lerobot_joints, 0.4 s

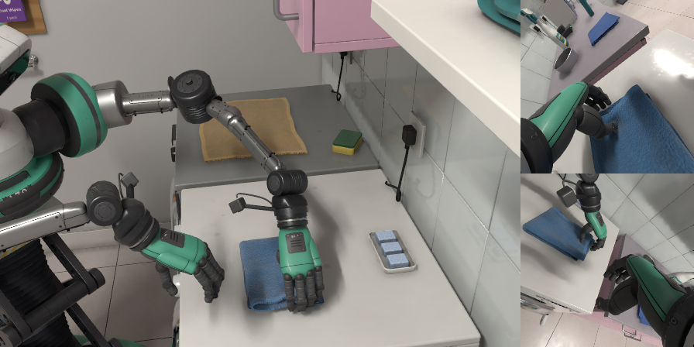R joints 108 23 -88 81 -95 61 -161, 604 37 146, 1 0 -100, 74 67 1, 44, tips 15 17 124, 21 76 125, 4 76 126, -13 77 122, -28 79 109. L joints -68 142 59 62 132 -43 -37, 682 219 26, 0 1 -100, -72 70 0, 36, tips 15 -22 125, 21 -73 126, 4 -73 126, -12 -73 122, -28 -75 109. Torso joints 198. Camera 1142 -403 786, -55 65 -53, 78 62 -5
{"right_j1.pos": 108.1, "right_j2.pos": 22.8, "right_j3.pos": -87.5, "right_j4.pos": 80.8, "right_j5.pos": -95.4, "right_j6.pos": 60.8, "right_j7.pos": -161.3, "right_grip.pos": 46, "right_thumb_x.pos": 15.2, "right_thumb_y.pos": 16.8, "right_thumb_z.pos": 124.1, "right_index_x.pos": 20.9, "right_index_y.pos": 76.3, "right_index_z.pos": 125.1, "right_middle_x.pos": 4.2, "right_middle_y.pos": 76.3, "right_middle_z.pos": 125.6, "right_ring_x.pos": -12.6, "right_ring_y.pos": 77.0, "right_ring_z.pos": 121.7, "right_little_x.pos": -27.6, "right_little_y.pos": 78.6, "right_little_z.pos": 109.2, "left_j1.pos": -67.5, "left_j2.pos": 142.5, "left_j3.pos": 59.5, "left_j4.pos": 61.9, "left_j5.pos": 131.5, "left_j6.pos": -42.7, "left_j7.pos": -36.9, "left_grip.pos": 38, "left_thumb_x.pos": 15.2, "left_thumb_y.pos": -21.8, "left_thumb_z.pos": 124.6, "left_index_x.pos": 20.7, "left_index_y.pos": -73.1, "left_index_z.pos": 125.9, "left_middle_x.pos": 4.2, "left_middle_y.pos": -73.1, "left_middle_z.pos": 125.6, "left_ring_x.pos": -12.1, "left_ring_y.pos": -72.8, "left_ring_z.pos": 121.5, "left_little_x.pos": -27.7, "left_little_y.pos": -74.9, "left_little_z.pos": 109.3, "t1.pos": 197.6}

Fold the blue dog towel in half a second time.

{"right_j1.pos": 108.2, "right_j2.pos": 22.7, "right_j3.pos": -87.5, "right_j4.pos": 80.7, "right_j5.pos": -95.4, "right_j6.pos": 60.8, "right_j7.pos": -161.3, "right_grip.pos": 46, "right_thumb_x.pos": 15.2, "right_thumb_y.pos": 16.2, "right_thumb_z.pos": 124.2, "right_index_x.pos": 21.4, "right_index_y.pos": 76.1, "right_index_z.pos": 125.5, "right_middle_x.pos": 4.2, "right_middle_y.pos": 76.3, "right_middle_z.pos": 125.6, "right_ring_x.pos": -12.6, "right_ring_y.pos": 77.1, "right_ring_z.pos": 121.7, "right_little_x.pos": -27.5, "right_little_y.pos": 78.7, "right_little_z.pos": 109.1, "left_j1.pos": -67.1, "left_j2.pos": 141.2, "left_j3.pos": 59.3, "left_j4.pos": 63.4, "left_j5.pos": 131.4, "left_j6.pos": -42.3, "left_j7.pos": -37.0, "left_grip.pos": 21, "left_thumb_x.pos": 15.1, "left_thumb_y.pos": -28.9, "left_thumb_z.pos": 124.6, "left_index_x.pos": 20.7, "left_index_y.pos": -61.6, "left_index_z.pos": 125.9, "left_middle_x.pos": 4.2, "left_middle_y.pos": -63.3, "left_middle_z.pos": 125.6, "left_ring_x.pos": -12.0, "left_ring_y.pos": -64.8, "left_ring_z.pos": 121.5, "left_little_x.pos": -27.7, "left_little_y.pos": -66.9, "left_little_z.pos": 109.3, "t1.pos": 197.5}
